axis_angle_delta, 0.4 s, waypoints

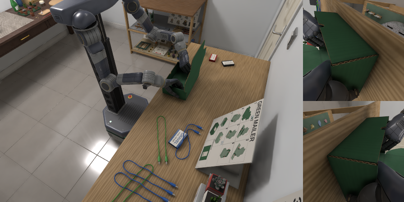R 581 -125 27, 73 -8 -68, 1 99 -11, 5, tips 15 35 124, 21 56 124, 5 55 125, -12 54 121, -27 55 109. L 579 110 30, 72 16 -67, -7 98 16, 6, tips 14 -45 124, 21 -66 125, 4 -65 125, -12 -64 122, -28 -65 109. Base. Camera 810 -815 848, -33 54 -77, 88 47 -5

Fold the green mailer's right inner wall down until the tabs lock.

right position: 0.0 0.0 -0.2; rotation: 0.11 -0.40 0.91 1.6; gripper: 0.7; thumb: 0.0 -0.2 0.0; index: 0.0 0.2 0.0; middle: 0.0 0.2 0.0; ring: 0.0 0.2 0.0; little: 0.0 0.2 0.0
left position: 0.2 0.1 -0.1; rotation: 0.29 -0.82 0.50 0.7; gripper: 0.7; thumb: 0.0 0.2 0.0; index: 0.0 -0.2 0.0; middle: 0.0 -0.2 0.0; ring: 0.0 -0.2 0.0; little: 0.0 -0.2 0.0
base: 0.1 0.1 0.0
